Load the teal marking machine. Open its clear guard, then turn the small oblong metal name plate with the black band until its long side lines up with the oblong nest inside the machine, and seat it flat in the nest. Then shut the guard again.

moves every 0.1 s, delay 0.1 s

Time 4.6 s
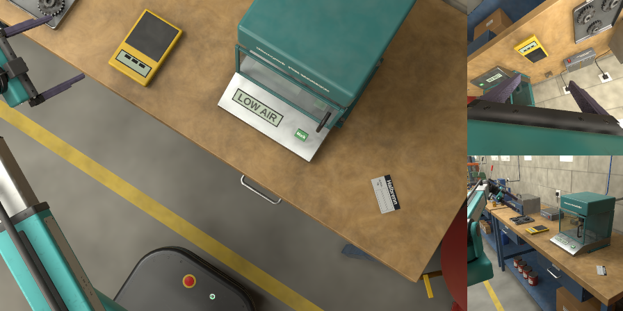C581 R404794356555562556456464583128e377754295

hold
R504500499500502501500
R510500497501505503500
R521501493502510507500
R534503488504516511500
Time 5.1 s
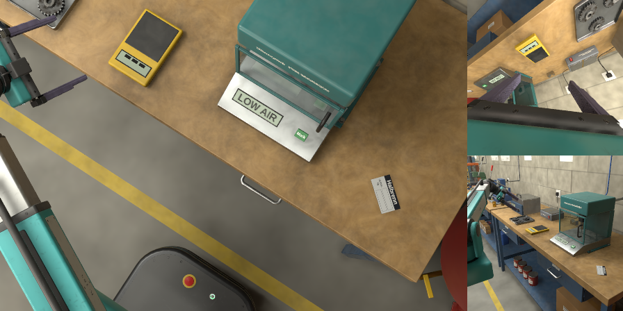C581 R408794355556564553465461585128e381753296

R544503483505521514500
R550504479506525515500
R552504477507527516500
R552504477507528516500
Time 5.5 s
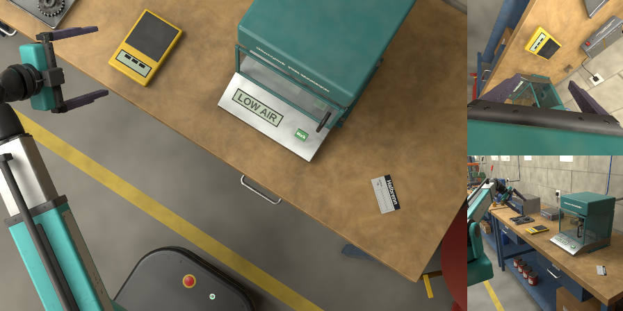C581 R428795346557572540504449586128e397750296

R552503477508528515500
R551503477509527514460
R550503477509527514460
R550503478510528514460
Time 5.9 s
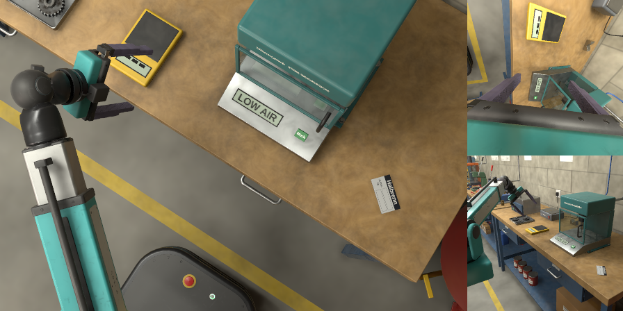C581 R450797336553580527548445569128e418747294

R550504478510528514500
R550503478511527513460
R550503478511527512460
R550503479511528512474
